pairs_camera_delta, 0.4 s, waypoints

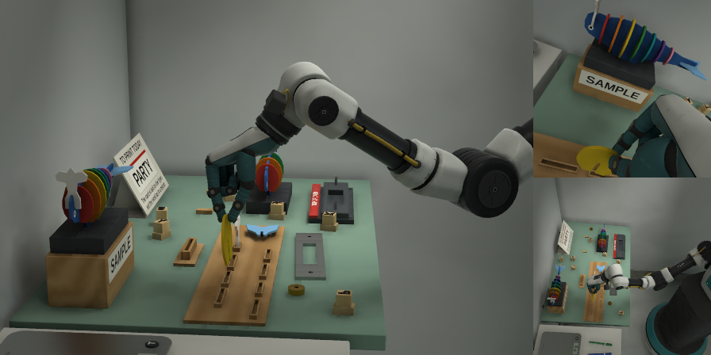R -60 54 1344, -8 100 4, -96 -8 26, 0, tips 15 39 124, 16 53 126, 6 44 67, -10 40 60, -21 40 54. Base. Camera 1326, 0 -96 -26

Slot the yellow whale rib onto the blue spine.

position x=+26 y=-72 z=+119 rotation rx=+0.7 ry=+25.8 rz=+7.5 thumb thumb_x=+0 thumb_y=+9 thumb_z=-2 index index_x=+1 index_y=-8 index_z=-3 middle middle_x=+0 middle_y=+1 middle_z=-4 ring ring_x=+0 ring_y=+1 ring_z=-2 little little_x=+0 little_y=+2 little_z=-3 | base forward=+0 left=+0 turn_left=+0.0
